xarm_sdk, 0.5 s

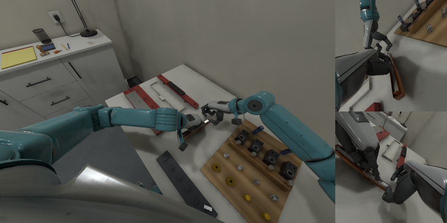R 520 -64 22, -16 12 -98, 60 80 0, 13, tips 18 26 107, 18 65 108, 6 44 66. L 438 0 16, 9 -7 -99, -80 59 -12, 0, tips 26 -82 89, 22 -113 121, 6 -43 74. Base. Camera 173 24 487, 56 20 -80, 33 -94 0
right.set_servo_cartesian([520.0, -64.5, 22.1, -179.9, -11.2, 143.2])
right.set_gripper_position(114)
right.move_thumb(17.7, 26.4, 106.6)
right.move_index(17.6, 64.6, 108.2)
right.move_middle(6.4, 43.9, 66.3)
left.set_servo_cartesian([438.3, 0.1, 16.5, -173.4, 0.0, -126.6])
left.set_gripper_position(0)
left.move_thumb(26.4, -82.3, 89.4)
left.move_index(22.1, -112.6, 121.3)
left.move_middle(6.1, -43.2, 74.0)
base.move(0.0, 0.0, 0.0)

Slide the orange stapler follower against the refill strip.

right.set_servo_cartesian([529.4, -71.7, 20.4, -179.8, -33.5, 143.2])
right.set_gripper_position(194)
right.move_thumb(16.7, 21.4, 106.6)
right.move_index(17.0, 72.6, 107.5)
right.move_middle(6.4, 43.2, 73.8)
left.set_servo_cartesian([442.1, -1.1, 42.6, -175.2, 0.0, -126.1])
left.move_thumb(26.5, -83.8, 87.0)
left.move_index(22.8, -109.0, 122.7)
left.move_middle(6.1, -43.1, 74.1)
base.move(-0.1, 0.2, 0.0)
